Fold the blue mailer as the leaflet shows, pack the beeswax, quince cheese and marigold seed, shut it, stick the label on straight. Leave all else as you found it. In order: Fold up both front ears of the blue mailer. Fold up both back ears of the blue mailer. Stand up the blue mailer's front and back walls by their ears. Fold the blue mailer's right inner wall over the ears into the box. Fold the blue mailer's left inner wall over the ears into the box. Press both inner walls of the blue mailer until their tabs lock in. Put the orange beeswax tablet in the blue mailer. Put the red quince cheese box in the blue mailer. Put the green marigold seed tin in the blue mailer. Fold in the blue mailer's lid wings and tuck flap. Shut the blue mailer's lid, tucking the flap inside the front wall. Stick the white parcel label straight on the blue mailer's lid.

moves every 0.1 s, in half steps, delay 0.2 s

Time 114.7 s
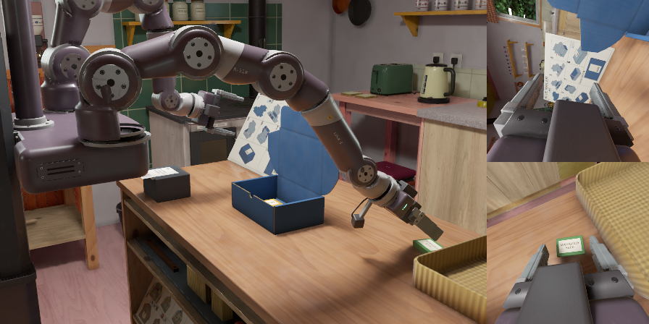C515 R603615521573565519525500403082e516526500 L494569627580531551473595485094e437485590

hold
R496500501
hold
hold
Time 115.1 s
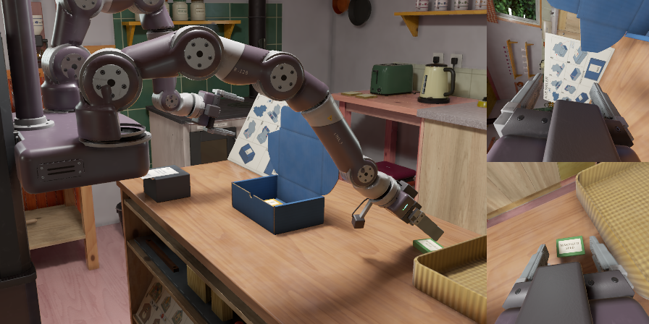C515 R603615521573565519525500403082e516526500 L494570627580531551473595485094e437485591

hold
R509516502500500500504
R515532505
R513538503
R509534502
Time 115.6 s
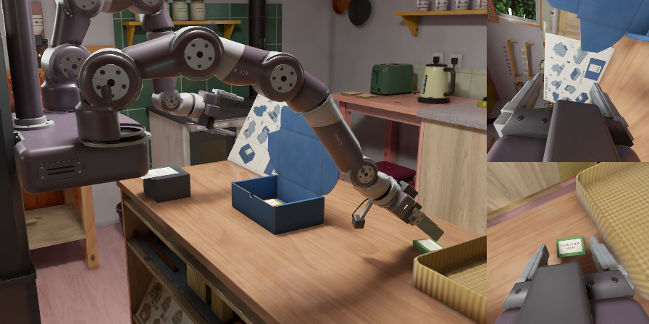C515 R604616522573565519525500403085e516528500 L494569627580531551473595485094e437485591

R502532501
R498528500
R498518499
hold
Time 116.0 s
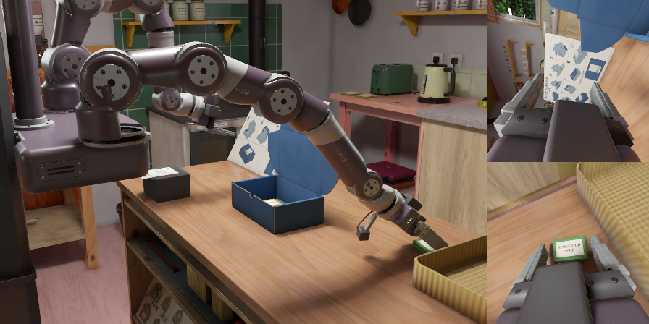C515 R607624522573566519525500403086e516538500 L494570627580531551473595485094e437485590

hold
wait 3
R498498500
hold
hold
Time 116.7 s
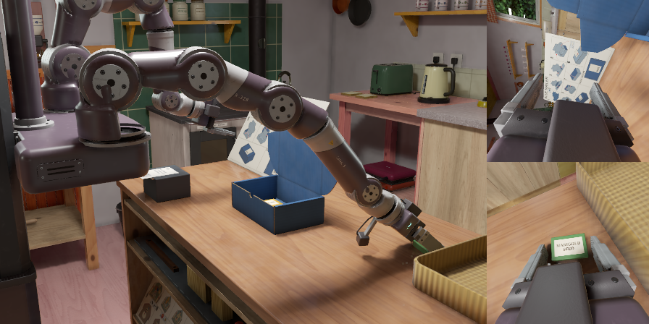C515 R607626522573565519525500403086e516541500 L494570627580531551473595485094e437485591

hold
R498500499500500500497
R498500499500500500496
R498500499500500500497
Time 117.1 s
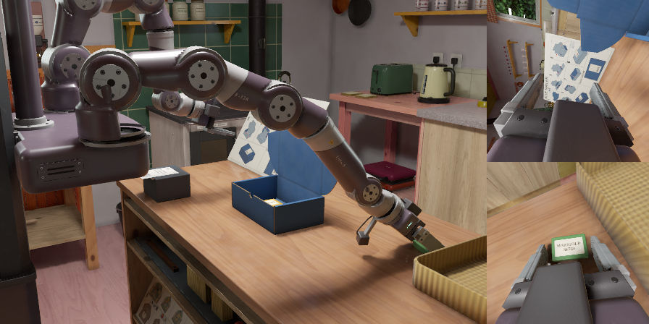C515 R607626522573565519525500403083e516540500 L494570627580531551473595485094e437485591

hold
R498500500500500500497
hold
R498500500500500500497
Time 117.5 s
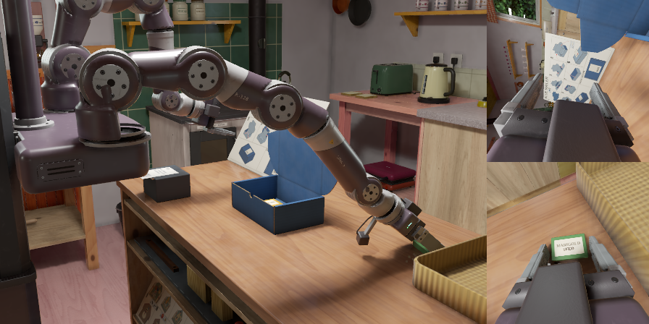C515 R607626522573566519525500403077e516540500 L494570627580531551473595485094e437485591

hold
R498500499500500500497
hold
R498500499500500500497
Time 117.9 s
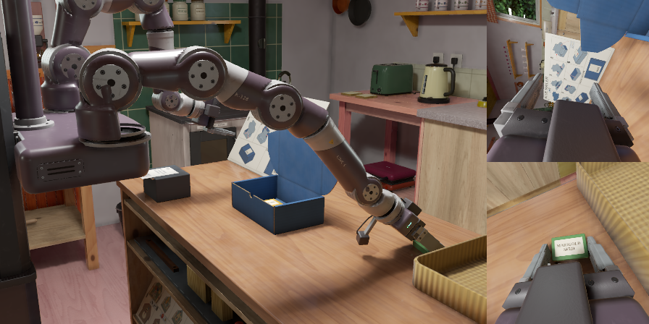C515 R607626522573566519525500403071e516540500 L494570627580531551473595485094e437485591

hold
hold
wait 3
R489478498
R474440496
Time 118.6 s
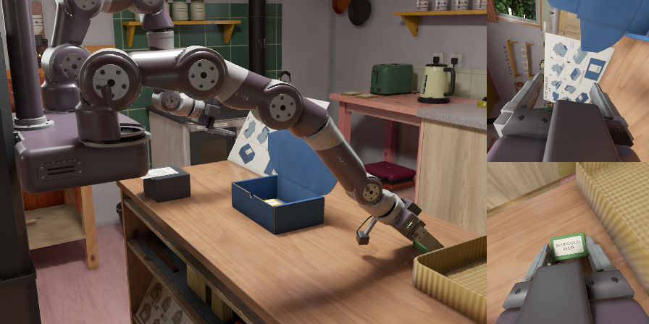C515 R607626522573566519525500403069e516540500 L494570627580531551473595485094e437485591

R448422496
R419434497500496500500
R402454501500494500500
R397468506500494500500
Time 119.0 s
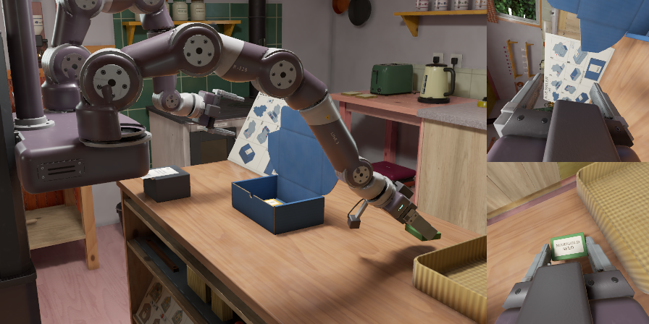C515 R599614521573565519525500403069e515525500 L495570627580531551473595485094e437485591

R393476509498492500500
R392482513498490500500
R391486518500488500500
R391488518500488500500
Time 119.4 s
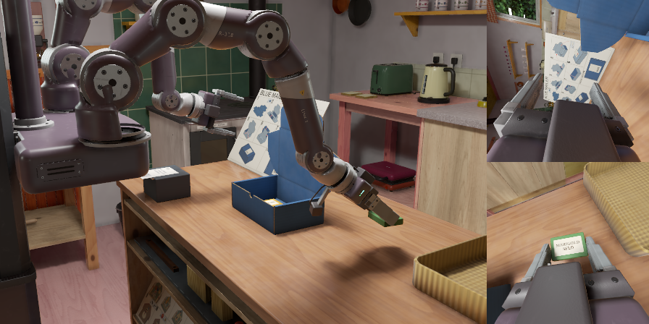C515 R577607523572565522530500405069e509507502 L494570627580531551473595485094e437485591

R394490529500488502500
R402492548500490502500
R411496566500490500500
R420498579500488500500
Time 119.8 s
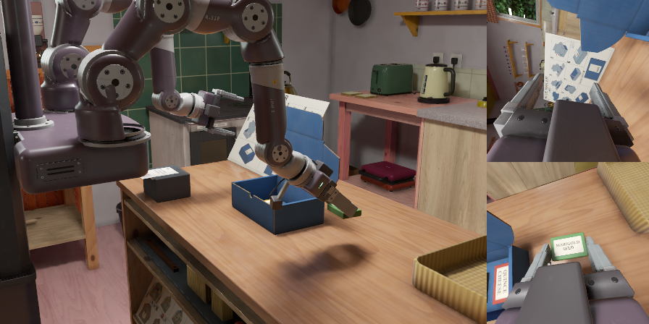C515 R555604528570566528538500407069e502499506 L494569627580531551473595485094e437485591

R426502585500488502500
R435500589502490500500
R444502593502492500500
R458502600
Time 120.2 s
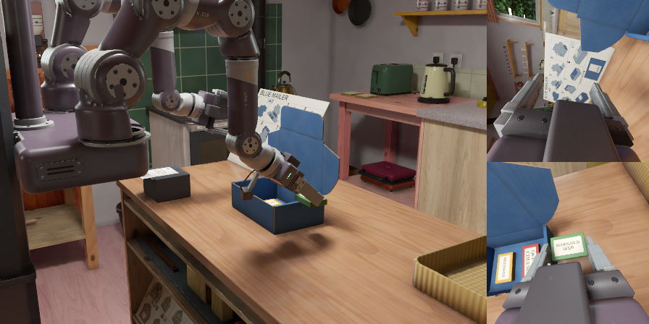C515 R538603545568566533544500410069e492497518 L494570627580531551473595485094e437485591

R467502604
R470504606
R476502582
R488500538
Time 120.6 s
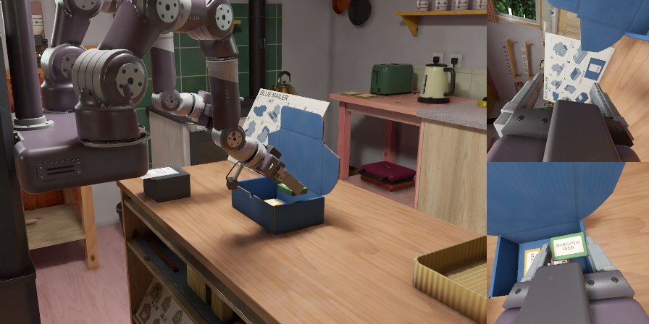C515 R530603567567565535546500411069e482499532 L494570627580531551473595485094e437485590

hold
hold
hold
hold
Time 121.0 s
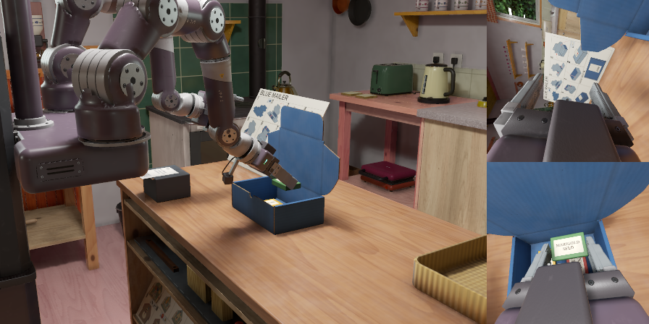C515 R528604575567565535547500412069e477500538 L494570628580531551473595485094e437485591

hold
R499502496
R501502496
hold
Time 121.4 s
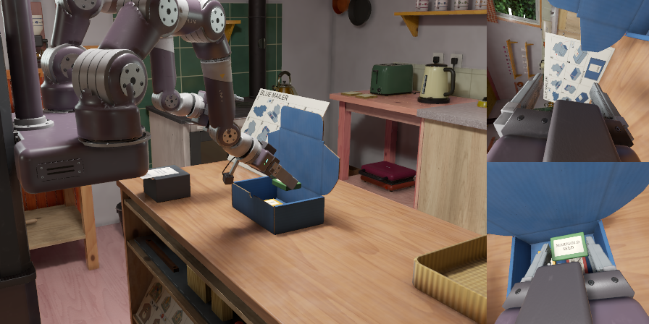C515 R528604575567565535547500412069e477500537 L494570628580531551473595485094e437485591

hold
hold
R507534503
R514564507
R511576504
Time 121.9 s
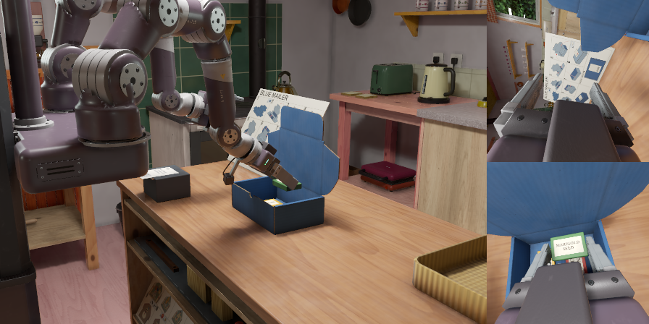C515 R528604575567565535547500412069e478501537 L494570627580531551473595485094e437485591

R502568500
R497550497
R495532497
R498516499
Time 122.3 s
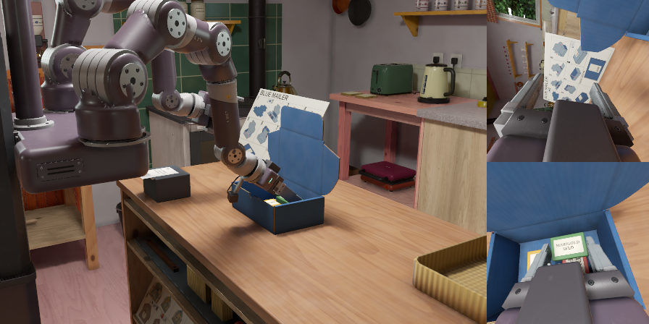C515 R531618576567565535547500411069e480514540 L494570628580531551473595485094e437485591

R498506499
hold
hold
R498504499500500502513
